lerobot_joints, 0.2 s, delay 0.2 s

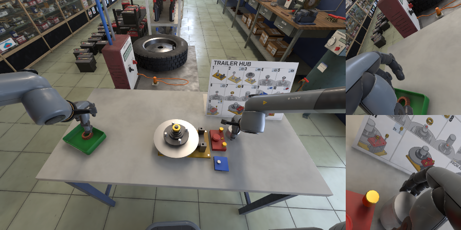R joints 87 78 -116 107 -135 45 -81, 525 -316 893, -1 1 -100, 91 -41 -2, 66, tips 17 6 124, 27 88 124, 6 88 124, -13 40 67. L joints 110 101 -122 124 -119 49 -109, 490 303 1037, 1 0 -100, -97 -26 -1, 29, tips 18 -16 108, 27 -78 109, 6 -44 75, -13 -40 66. Torso joints 729. Head -2 49. Camera 128 -3 1481, 66 -2 -75, -4 -100 0
{"right_j1.pos": 86.6, "right_j2.pos": 78.0, "right_j3.pos": -116.1, "right_j4.pos": 106.6, "right_j5.pos": -135.1, "right_j6.pos": 45.0, "right_j7.pos": -80.6, "right_grip.pos": 68, "right_thumb_x.pos": 16.7, "right_thumb_y.pos": 5.6, "right_thumb_z.pos": 123.6, "right_index_x.pos": 27.3, "right_index_y.pos": 87.7, "right_index_z.pos": 124.4, "right_middle_x.pos": 5.6, "right_middle_y.pos": 88.0, "right_middle_z.pos": 124.4, "right_ring_x.pos": -13.1, "right_ring_y.pos": 40.4, "right_ring_z.pos": 66.7, "left_j1.pos": 110.4, "left_j2.pos": 101.3, "left_j3.pos": -122.1, "left_j4.pos": 124.0, "left_j5.pos": -119.3, "left_j6.pos": 49.5, "left_j7.pos": -108.7, "left_grip.pos": 30, "left_thumb_x.pos": 17.7, "left_thumb_y.pos": -15.5, "left_thumb_z.pos": 107.6, "left_index_x.pos": 26.8, "left_index_y.pos": -77.9, "left_index_z.pos": 109.2, "left_middle_x.pos": 5.6, "left_middle_y.pos": -43.8, "left_middle_z.pos": 75.0, "left_ring_x.pos": -13.1, "left_ring_y.pos": -40.1, "left_ring_z.pos": 66.2, "t1.pos": 728.5, "pan.pos": -2.1, "tilt.pos": 48.8}

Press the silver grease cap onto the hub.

{"right_j1.pos": 86.5, "right_j2.pos": 78.0, "right_j3.pos": -116.1, "right_j4.pos": 106.8, "right_j5.pos": -135.3, "right_j6.pos": 45.1, "right_j7.pos": -80.4, "right_grip.pos": 56, "right_thumb_x.pos": 16.7, "right_thumb_y.pos": 11.6, "right_thumb_z.pos": 123.6, "right_index_x.pos": 26.3, "right_index_y.pos": 81.7, "right_index_z.pos": 124.4, "right_middle_x.pos": 5.6, "right_middle_y.pos": 83.0, "right_middle_z.pos": 124.3, "right_ring_x.pos": -13.2, "right_ring_y.pos": 40.2, "right_ring_z.pos": 66.6, "left_j1.pos": 110.4, "left_j2.pos": 101.3, "left_j3.pos": -122.1, "left_j4.pos": 124.0, "left_j5.pos": -119.3, "left_j6.pos": 49.5, "left_j7.pos": -108.7, "left_grip.pos": 30, "left_thumb_x.pos": 17.5, "left_thumb_y.pos": -14.9, "left_thumb_z.pos": 108.0, "left_index_x.pos": 27.0, "left_index_y.pos": -78.2, "left_index_z.pos": 109.2, "left_middle_x.pos": 5.6, "left_middle_y.pos": -43.8, "left_middle_z.pos": 75.1, "left_ring_x.pos": -13.3, "left_ring_y.pos": -40.1, "left_ring_z.pos": 66.3, "t1.pos": 728.5, "pan.pos": -2.1, "tilt.pos": 48.7}
